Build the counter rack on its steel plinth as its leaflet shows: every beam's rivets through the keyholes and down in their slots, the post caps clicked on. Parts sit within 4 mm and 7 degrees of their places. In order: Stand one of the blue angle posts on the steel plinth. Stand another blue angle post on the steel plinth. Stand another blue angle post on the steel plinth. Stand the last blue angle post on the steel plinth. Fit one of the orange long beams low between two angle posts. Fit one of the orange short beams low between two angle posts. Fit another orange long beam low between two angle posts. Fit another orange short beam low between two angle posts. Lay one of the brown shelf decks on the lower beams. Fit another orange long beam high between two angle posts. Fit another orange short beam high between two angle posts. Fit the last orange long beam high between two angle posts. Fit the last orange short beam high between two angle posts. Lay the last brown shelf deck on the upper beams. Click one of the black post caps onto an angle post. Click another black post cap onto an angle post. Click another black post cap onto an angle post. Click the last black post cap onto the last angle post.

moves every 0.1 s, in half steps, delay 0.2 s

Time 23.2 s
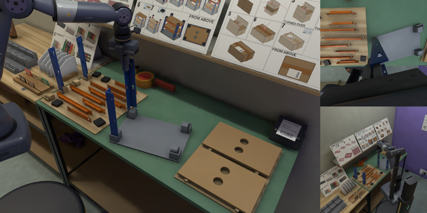C538 R469645488500600499593500464003e395562455

R498532498
R498536498
R498534500
R500528500
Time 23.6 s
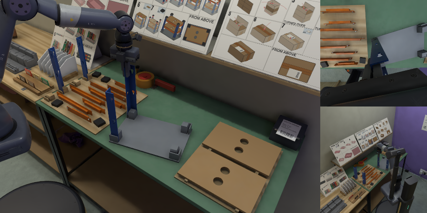C538 R469652488500600499593500464003e397564456

R500516498
hold
R498502498
hold
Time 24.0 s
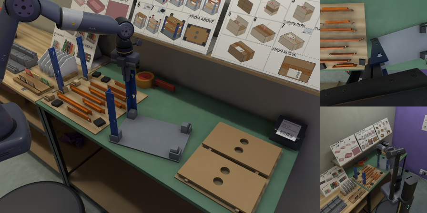C538 R469656488500600499593500464002e398565456

R498502500500500500517
hold
R500502498
hold
R498498498
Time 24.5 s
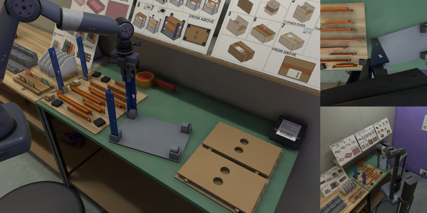C538 R469656488500600499593500464020e398565456

hold
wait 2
R498474498
R498448498
R498426498
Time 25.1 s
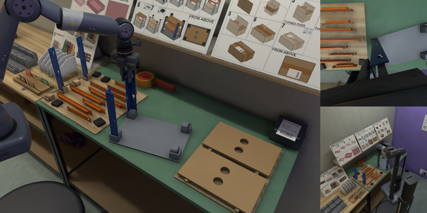C538 R469656488499600499593500464019e397564456

R498414498
R498422498
R496440500
R492466508500496500500
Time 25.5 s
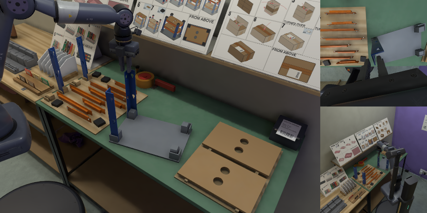C538 R469640488500600499593500464019e393561454

R481484519500490500500
R463496541500482500500
R444502560500472500500
R433504574500466500500
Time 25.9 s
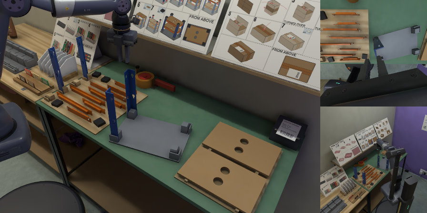C538 R466633491500600499595500469019e390559455

R431506578500464500500
R431506580500464500500
R429506580502464500500
R429506580502464500500
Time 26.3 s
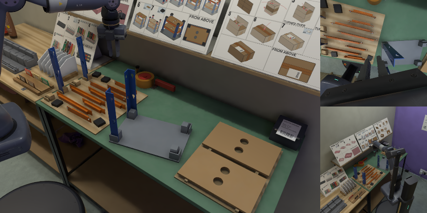C538 R452635508500600499600500494019e384558461

R431506578500464502500
R431506578500464502500
R431506580502464500500
R431506578502464500500
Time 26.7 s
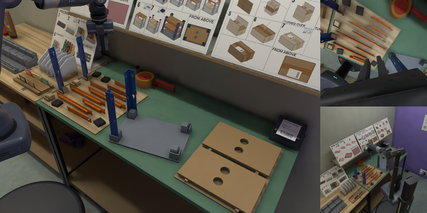C538 R437636525500600499598500522019e378558468

R431506578502464500500
R429506578502462500500
R431504578500464502500
R429506580500464502500
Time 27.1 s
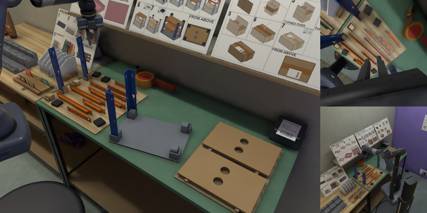C538 R422638543501600499588500548019e374561477

R431506578502464500500
R438504570502466500500
R444504562500470500500
R458504545500478500500
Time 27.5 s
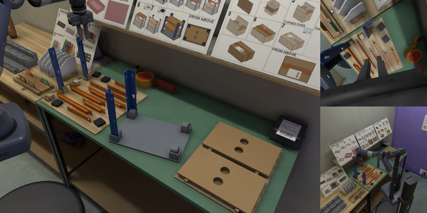C538 R407639561500600499571500570019e370567487

R473502527502486500500
R488498512
R496498502
hold
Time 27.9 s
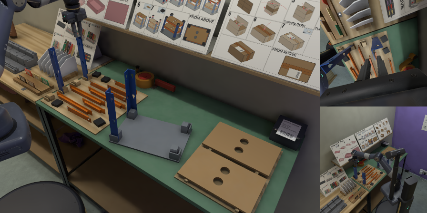C538 R399640570501600500560500580019e368570492

hold
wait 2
R502498496
hold
R500498496
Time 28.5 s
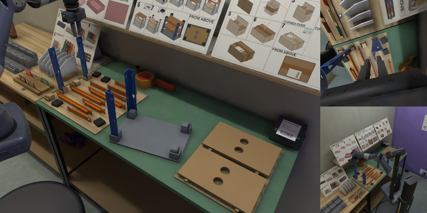C538 R399640570500600500560500580019e368570492

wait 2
R500518498500498500500
R500542498
R500556498
R500558498
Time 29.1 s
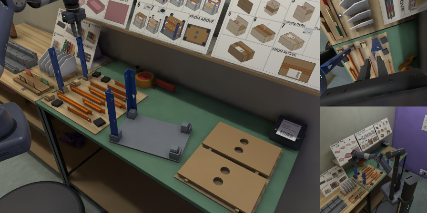C538 R399643570500600500560500580019e368571493

R500548498
R500534498
R498516496
hold
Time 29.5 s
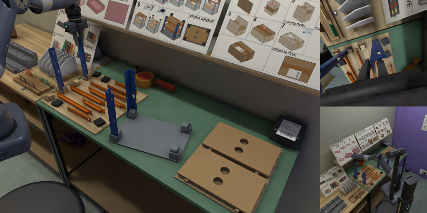C538 R399655570500600500560500580019e369573495

hold
R500498498500500500480
hold
hold
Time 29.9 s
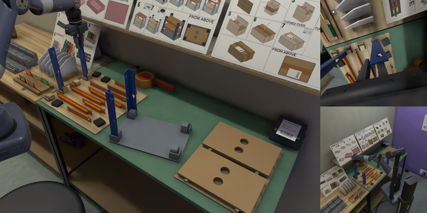C538 R399656570500600500560500580019e369573495

hold
hold
hold
hold
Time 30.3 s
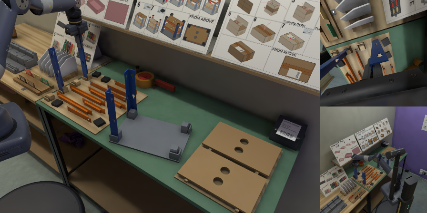C538 R399656570500600499560500580003e369573495

hold
R500472496
R500446496
R502428494500504500500
R508428490500508500500
R519442483500518500500
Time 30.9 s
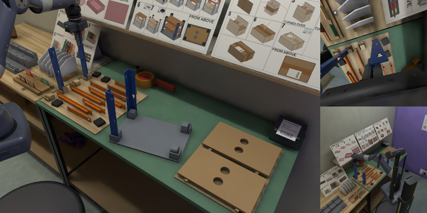C538 R399649570500600499560500580003e368571493

R527462475500526500500
R533478471500532500500
R537486469502536500500
R539490467502538500500
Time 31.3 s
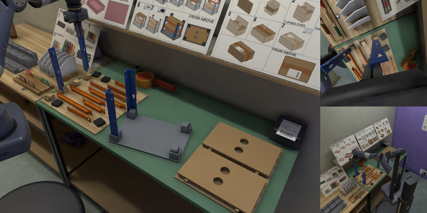C538 R404638567500600499571500570003e370569490

R539490467500538500500
R539490467498536500500
R539492467500536500500
R541492465500538498500
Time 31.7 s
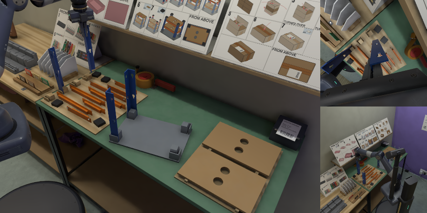C538 R413637560500600499588500547003e373567486

R539492467500536498500
R535496469500534500500
R529498473500530500500
R521496481500520500500
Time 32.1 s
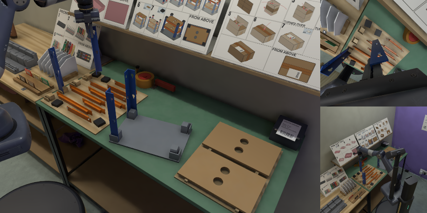C538 R422636553500600499598500520003e377566482

R517496485500514500500
R519498483500516500500
R525498479500524500500
R531498473502530498500
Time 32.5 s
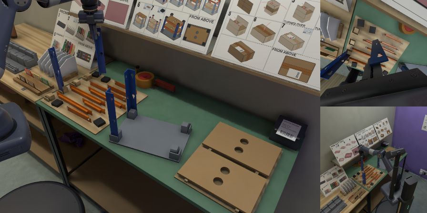C538 R426636550500600499600500505003e379566481

R537498467502534498500
R539498465500538500500
R539500465500538500500
R539502467500538500500
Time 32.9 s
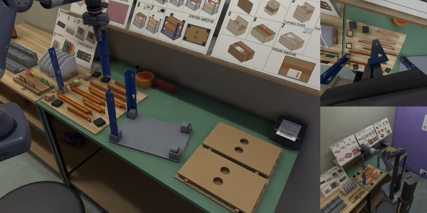C538 R434636544500600499598499481003e382565478

R539500467500538500500
R539502467500538500500
R539502467500536498500
R539502465500536498500
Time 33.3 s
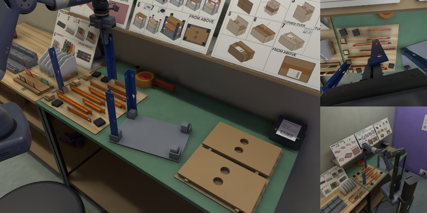C538 R443636537500600499589500453003e386566476

R539502465500538500500
R541502465500538500500
R539502467500538500500
R537502467500536498500
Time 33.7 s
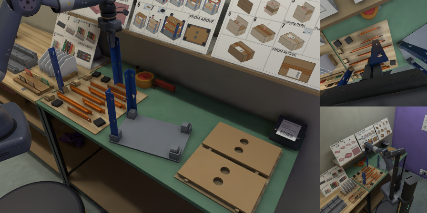C538 R451638530500600499572499430003e390568474

R539502465500538498500
R539502467500538500500
R539502467500536500500
R539502465500536500500
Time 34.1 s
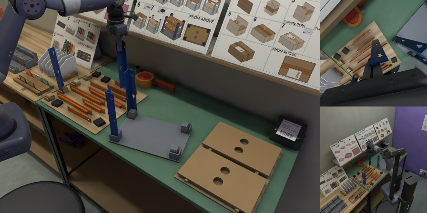C538 R460639523500600499549499413003e395570472

R537502467500538498500
R537502467500538498500
R539502467500536500500
R539504467500536500500
